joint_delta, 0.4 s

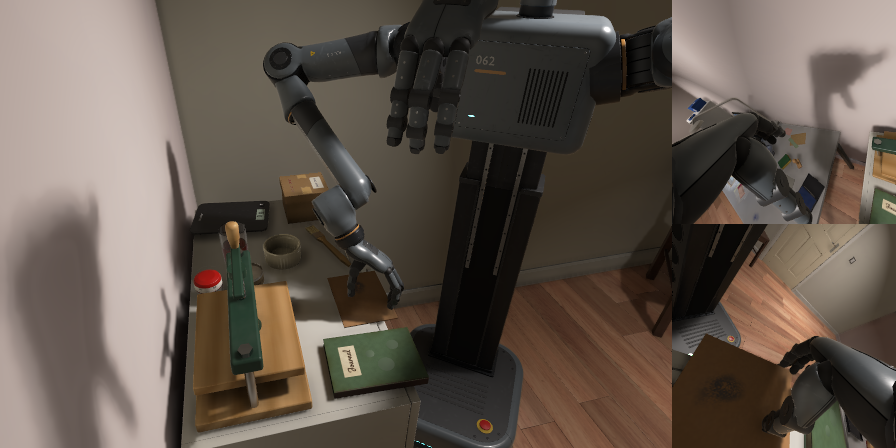R joints 30 82 -76 128 82 -28 -70, 351 -200 36, 24 0 -97, -27 96 -6, 72, tips 17 3 124, 28 92 125, 6 93 125, -17 92 121. L joints 108 36 -65 68 -105 89 -126, 603 -64 543, 0 0 -100, -100 0 0, 96, tips 17 13 122, 29 -106 123, 6 -107 125, -18 -107 121. Torso joints 758. Camera 1056 45 700, -76 -36 -54, -42 91 0

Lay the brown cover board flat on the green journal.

R555333439496207222748466t500516500i498480500m500480500r502480500 L499501500500500499499500
